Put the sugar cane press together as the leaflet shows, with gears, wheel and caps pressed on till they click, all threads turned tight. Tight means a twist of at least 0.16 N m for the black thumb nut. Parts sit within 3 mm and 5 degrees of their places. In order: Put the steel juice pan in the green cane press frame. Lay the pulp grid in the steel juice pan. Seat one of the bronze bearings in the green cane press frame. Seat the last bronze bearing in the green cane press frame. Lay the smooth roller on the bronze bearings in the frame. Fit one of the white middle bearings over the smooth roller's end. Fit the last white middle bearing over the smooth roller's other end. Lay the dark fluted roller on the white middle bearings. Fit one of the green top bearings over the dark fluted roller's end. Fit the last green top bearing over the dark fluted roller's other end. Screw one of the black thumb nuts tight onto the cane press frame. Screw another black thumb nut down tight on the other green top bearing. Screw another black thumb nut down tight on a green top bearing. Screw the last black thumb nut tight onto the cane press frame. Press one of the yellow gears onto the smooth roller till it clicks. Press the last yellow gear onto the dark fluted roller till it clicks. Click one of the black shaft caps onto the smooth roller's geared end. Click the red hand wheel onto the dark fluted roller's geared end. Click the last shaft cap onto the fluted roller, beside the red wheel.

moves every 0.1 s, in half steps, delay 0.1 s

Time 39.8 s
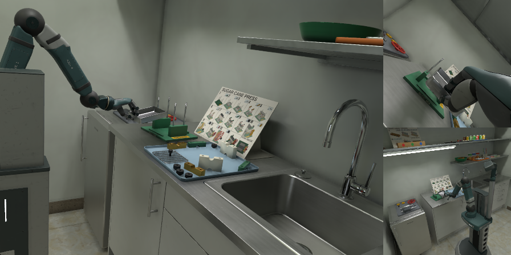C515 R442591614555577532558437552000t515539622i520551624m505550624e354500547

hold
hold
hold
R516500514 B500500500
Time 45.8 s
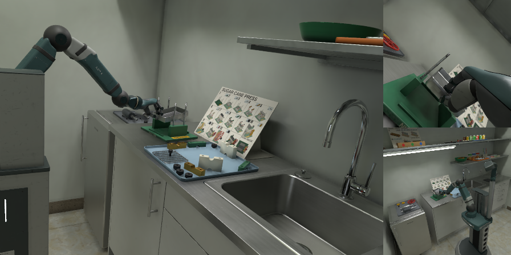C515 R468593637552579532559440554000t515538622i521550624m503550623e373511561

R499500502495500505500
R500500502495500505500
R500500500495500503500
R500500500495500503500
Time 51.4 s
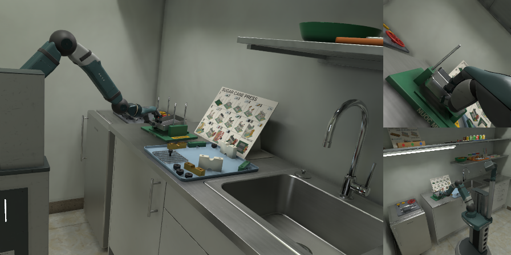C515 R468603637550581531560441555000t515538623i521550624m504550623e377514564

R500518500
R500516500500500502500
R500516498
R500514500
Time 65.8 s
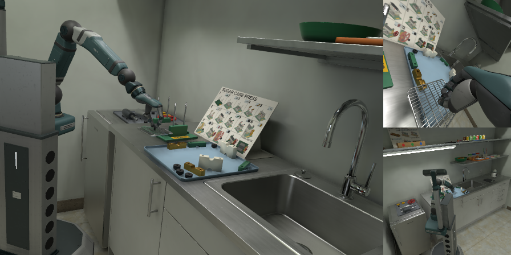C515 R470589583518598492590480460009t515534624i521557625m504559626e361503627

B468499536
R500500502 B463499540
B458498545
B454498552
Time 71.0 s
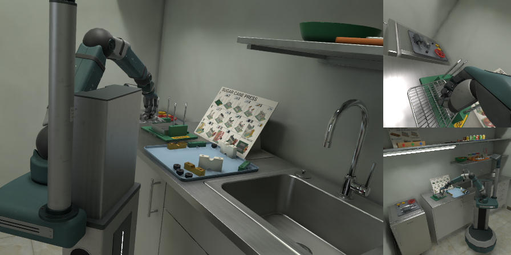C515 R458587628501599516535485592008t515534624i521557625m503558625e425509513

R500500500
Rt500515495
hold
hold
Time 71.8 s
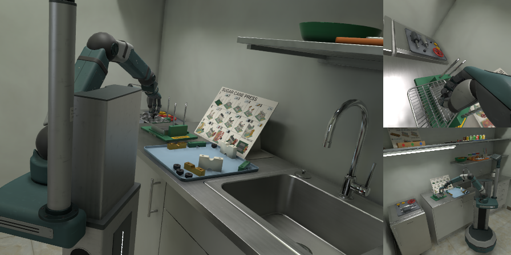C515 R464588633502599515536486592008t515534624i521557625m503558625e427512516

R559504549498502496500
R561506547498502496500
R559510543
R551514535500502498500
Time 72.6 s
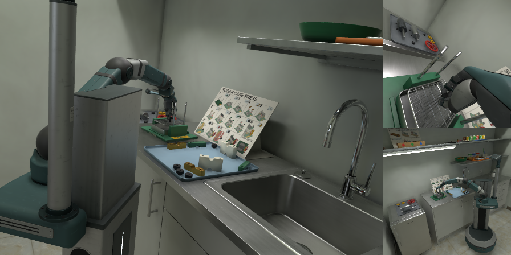C515 R482594648506599512538487592008t515534624i521557625m503558625e438531533

R500500498
hold
hold
hold
R498508498502500500500
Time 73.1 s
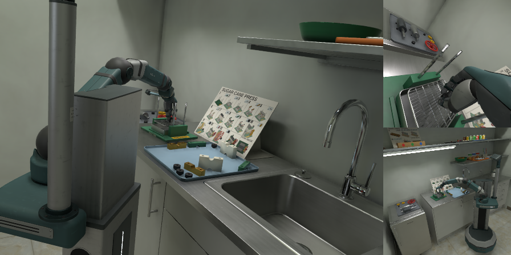C515 R483594647506599512538487592008t515534624i521557625m503558625e438532533

R498518496
R498526498502500500500
R500530500
R500528500
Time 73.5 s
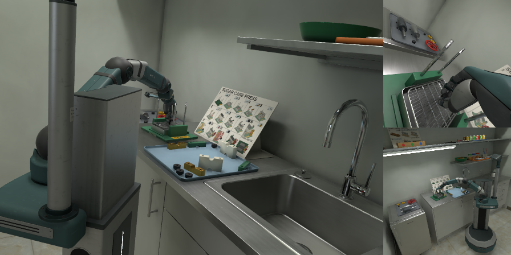C515 R482597647506599513538486591008t515534624i521557625m503558625e438531533

R500526498
R500524498
R500520500
R500510500
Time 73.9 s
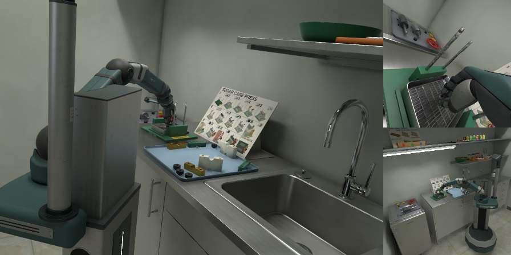C515 R482604647506599513538486591008t515534624i521557625m503558625e438533534

hold
hold
R500502500
hold
Rt499514495
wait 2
Rt500507498i500496498m501496498
Rt501500500i500499500m500499500
Rt500498500i500502500m500502500
Rt500496500i500504500m500504500
Rt500490500i500512500m500512500
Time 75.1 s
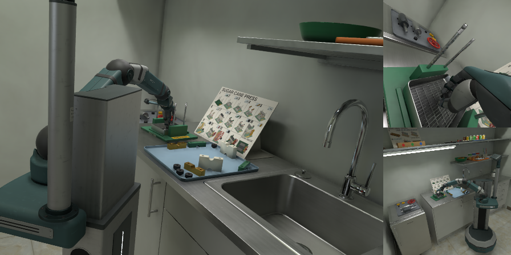C515 R482605647506599513538485591012t515532624i521558625m503560625e438533534

Rt500488500i500515500m501514499
Rt500493500i500510500m501509500
Ri500504500m501502500
Ri500500501
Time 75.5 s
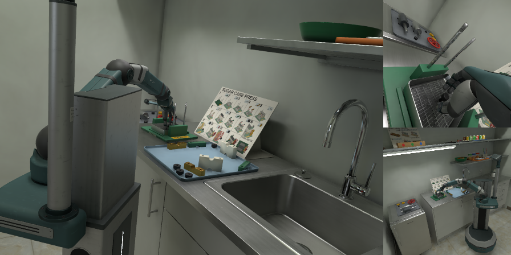C515 R482605647506599513538486591035t515522624i521572625m504572625e438533534

hold
R498484496
R496458490
R488442470
R477444442500500500500
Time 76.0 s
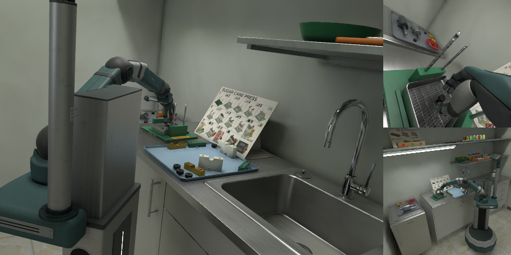C515 R482599646506599513538485591034t515522624i521572626m504571625e438531533

R457456429
R435472431500496502500
R413486449498492504500
R400494469498490506500
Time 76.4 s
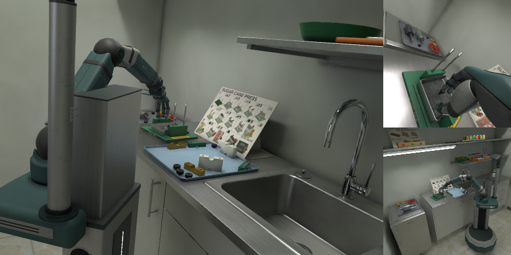C515 R471591632505599514537485592034t515522624i521572626m504571625e432516520

R394498486498488506500
R390500496498488506500
R388498498498488508500
R388498496498488508500
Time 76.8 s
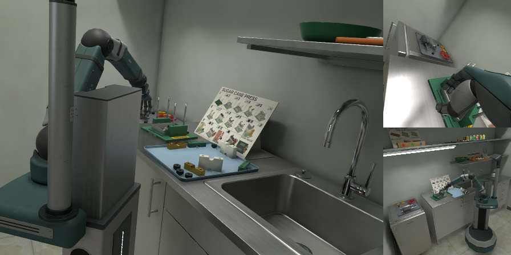C515 R448591629500599514529486595034t515522624i521572626m504571625e423510514

R390500492498488506500
R388500488498486506500
R388500484498488506500
R390500480498488506500
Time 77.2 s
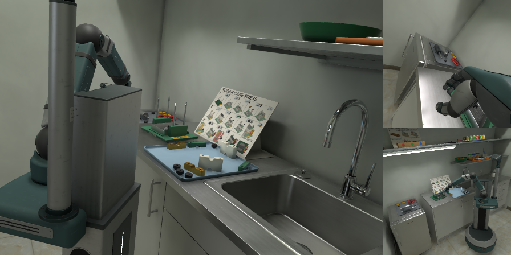C515 R425591626495599513521489597034t515522624i521572626m504571625e417507511

R392500476496488506500
R390500474496486506500
R392500468498486506500
R393500464498488506500
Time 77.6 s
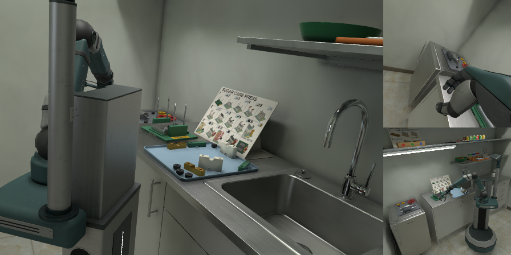C515 R403591621490599510512491599034t515522624i521572626m504571625e411505507

R395500457496488508500
R395500455496486506500
R397500449496486506500
R401498445496486506500
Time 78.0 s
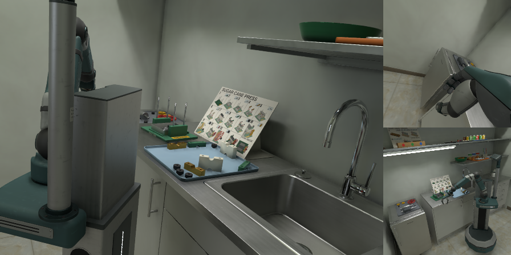C515 R381591612485599507502493600034t515522624i521572626m504571625e406503502

R403500441494486506500
R405500439494486506500
R409500435496486506500
R415500433496486506500
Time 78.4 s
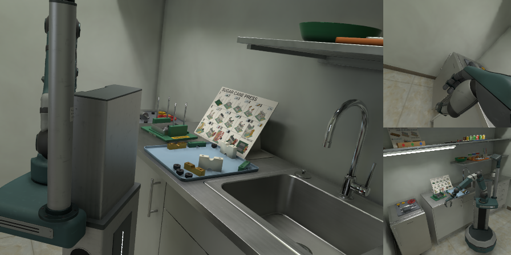C515 R362591599480598502492496600034t515522624i521572626m504571625e403501496

R423500435494488504500
R433500443494490504500
R447500451496492504500
R461500461498494502500
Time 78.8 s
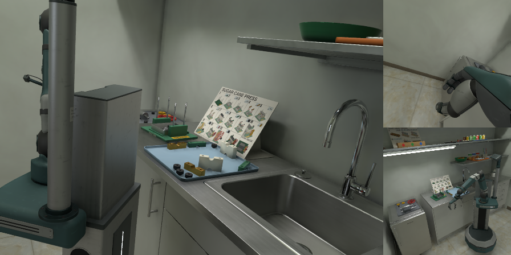C515 R347591586477597497484499599034t515522624i521572626m504571625e401499490

R474500474498496502500
hold
hold
hold
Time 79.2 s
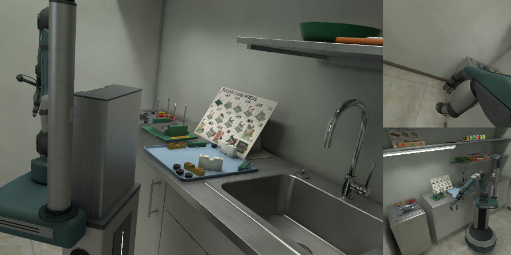C515 R343591582476597496482500598034t515522624i521572626m504571625e401499488

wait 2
Rt500499501i500502500
Rt500492502i499510502m500492496
Rt500480502i497522501m501476477
Rt500471499i495526499m501475462
Rt500473497i495523496m503484461
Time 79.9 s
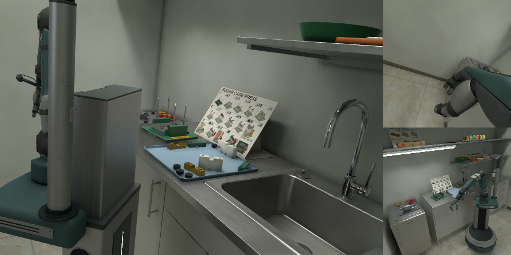C515 R343591582476597496482500598042t515514626i520582628m503561618e401499488

Rm502494475
Rm500499487
Rm500499493
Ri500501500
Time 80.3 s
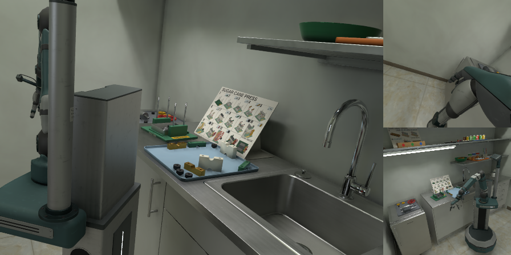C515 R343591582476597496482500598071t515488623i516605624m506544578e401499488

hold
hold
hold
B501500496
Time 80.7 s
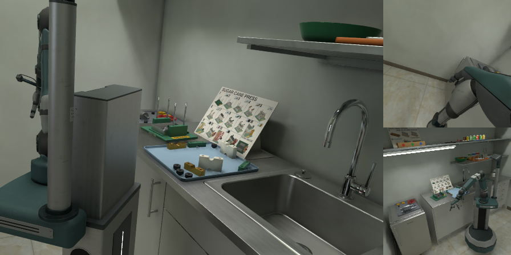C515 R343591582476597496482500598072t515487623i515606624m506544575e401499488

B504500486
B507500472
B511500458
R500500500 B514499446
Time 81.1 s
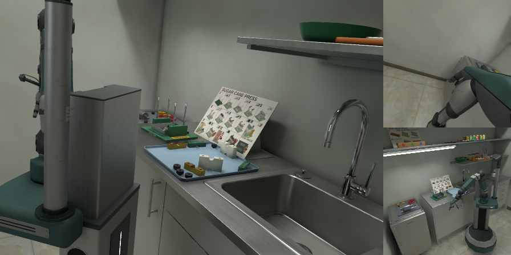C515 R346591585476597497486500599072t515487623i515606624m506544574e400499489

R502500502 B517499436
B519499430
B520499426
B519499426
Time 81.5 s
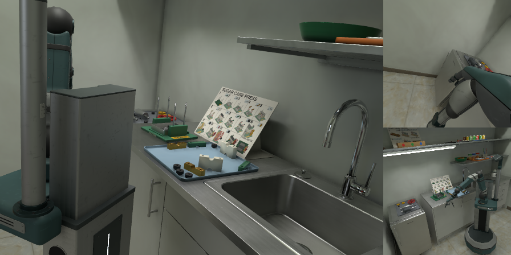C515 R363591600476597501504500600072t515487623i515606624m506544574e398499495

B518499429
B517499436
B515499445
B512499456
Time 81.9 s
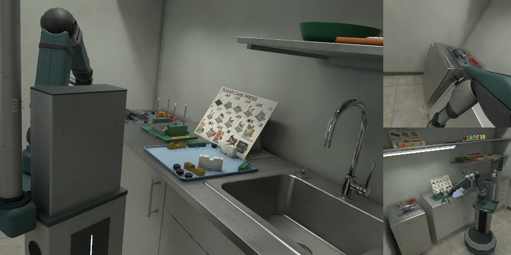C515 R384591612477597506525500597072t515487623i515606624m506544574e397499503

B508500469
R499498498 B504500484
R497498499
R499500498
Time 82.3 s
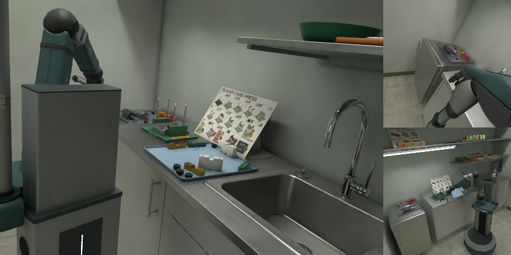C515 R395591617477597508534500594072t515487623i515606624m506544574e398499506

hold
R500500500
hold
hold
hold
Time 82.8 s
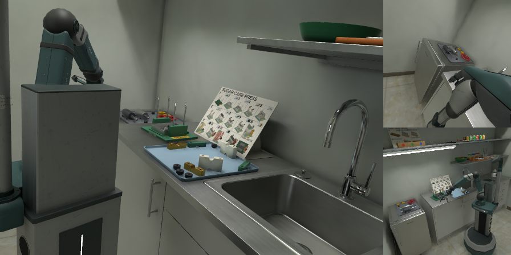C515 R395591617477597508534500594072t515487623i515606624m506544574e397499506

B497500498
B490500493
B480500486
B470501479
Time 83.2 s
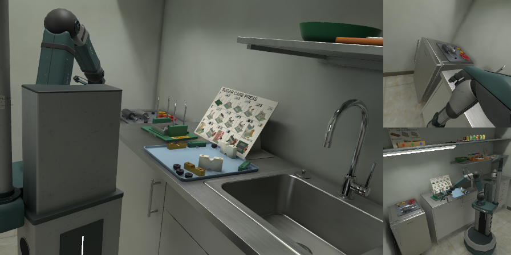C515 R398591615478597509535500594072t515487623i515606624m506544574e399499505

B461501472
R502500499 B453501467
B446502462
R502498499 B440502457
